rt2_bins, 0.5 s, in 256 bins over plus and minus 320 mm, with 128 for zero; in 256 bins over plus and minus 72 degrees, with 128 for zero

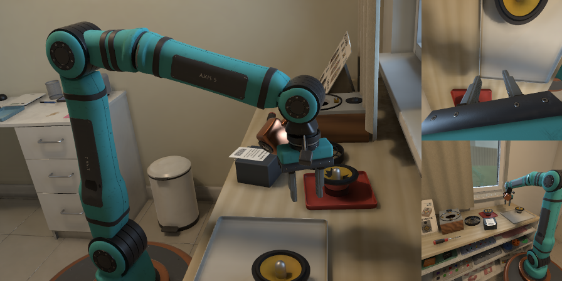R 634 -45 133, 0 1 -100, -93 -37 0, 47. Camera 740 -870 641, -33 86 -39, 94 30 -13

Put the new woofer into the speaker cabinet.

0 116 78 131 128 128 128 147
